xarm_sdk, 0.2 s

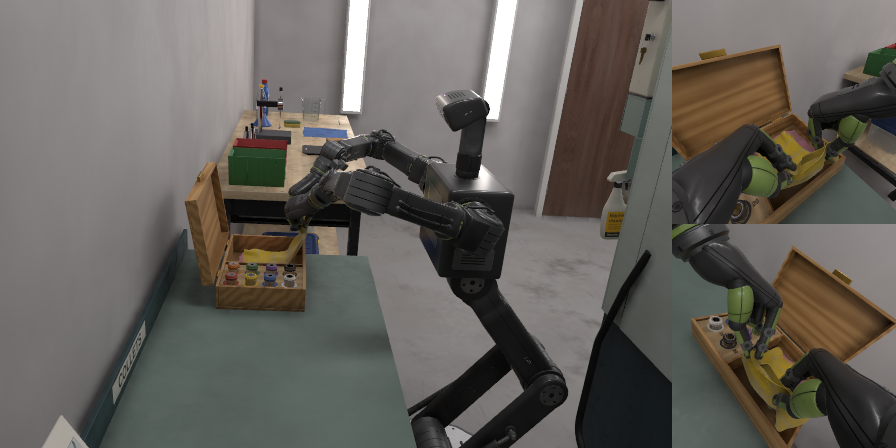R 449 -185 162, -3 16 -99, 92 38 3, 0, tips 16 39 125, 25 49 125, 7 50 127, -10 43 56, -22 42 51. L 453 -107 177, -12 -49 -87, -97 26 -1, 0, tips 12 -38 125, 24 -48 125, 6 -50 126, -10 -43 56, -22 -41 51. Base. Camera 496 1540 792, -8 -93 -35, -100 6 7
right.set_servo_cartesian([448.8, -185.3, 161.7, 178.1, -9.0, 112.7])
right.set_gripper_position(0)
right.move_thumb(15.9, 39.3, 125.3)
right.move_index(25.4, 49.3, 125.4)
right.move_middle(6.6, 49.7, 126.6)
right.move_ring(-9.8, 42.9, 55.7)
right.move_little(-21.7, 41.6, 51.2)
left.set_servo_cartesian([453.3, -106.6, 176.7, -179.0, -30.0, -105.5])
left.set_gripper_position(0)
left.move_thumb(12.1, -38.4, 124.5)
left.move_index(23.8, -47.8, 124.9)
left.move_middle(5.7, -50.1, 126.3)
left.move_ring(-9.7, -43.0, 55.7)
left.move_little(-21.9, -41.4, 50.9)
base.move(0.0, 0.0, 0.0)

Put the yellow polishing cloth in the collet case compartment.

right.set_servo_cartesian([449.8, -185.5, 161.8, 177.8, -8.6, 112.8])
right.move_thumb(19.1, 75.5, 107.1)
right.move_index(17.6, 32.0, 117.3)
right.move_middle(3.9, 31.6, 115.7)
right.move_ring(-9.9, 42.2, 56.1)
right.move_little(-21.1, 41.6, 50.9)
left.set_servo_cartesian([453.8, -105.4, 176.0, -179.1, -29.8, -105.4])
left.move_thumb(19.3, -72.8, 107.3)
left.move_index(17.5, -31.4, 116.7)
left.move_middle(4.6, -32.8, 115.7)
left.move_ring(-9.8, -43.3, 55.6)
left.move_little(-21.2, -40.6, 51.7)
base.move(0.0, 0.1, 0.0)
